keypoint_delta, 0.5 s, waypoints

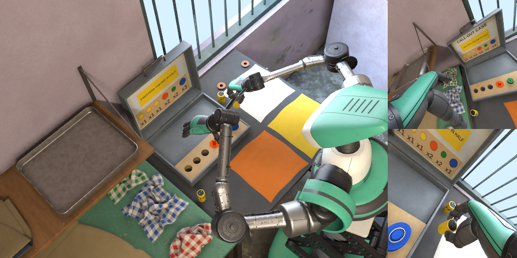R 31 1660 1246, 0 100 0, -71 0 71, 25, tips 15 26 124, 24 65 126, 6 66 125, -10 42 56, -22 42 51. L -96 1356 866, 0 100 0, 88 0 -48, 96, tips 15 12 123, 21 -106 124, 4 -106 125, -13 -107 122, -28 -104 102. Base. Camera 1751, -8 83 55, 100 10 0

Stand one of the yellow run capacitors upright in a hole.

R489448459489501509510501488t501513497i499493498m500493498r500500500l501499501 L500500500 B500500500
